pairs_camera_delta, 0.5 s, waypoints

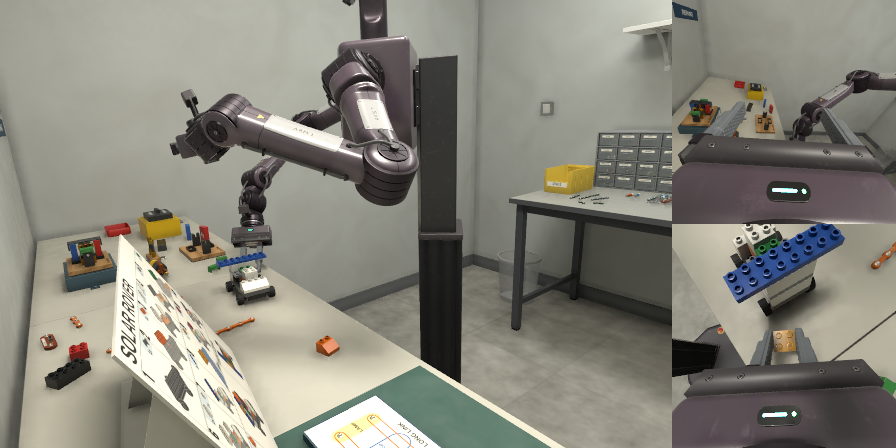R -239 124 1199, 6 90 -42, -100 6 -2, 31. L -305 -187 979, -33 -15 93, 92 -29 28, 110. Base. Camera 1233, -6 -97 -25

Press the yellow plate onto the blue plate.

R: position x=-5 y=-82 z=-30 rotation rx=+1.8 ry=+31.8 rz=+8.0 grip=-31 | L: position x=+0 y=+0 z=+0 rotation rx=+0.0 ry=+0.0 rz=+0.1 | base forward=+0 left=+0 turn_left=+0.0
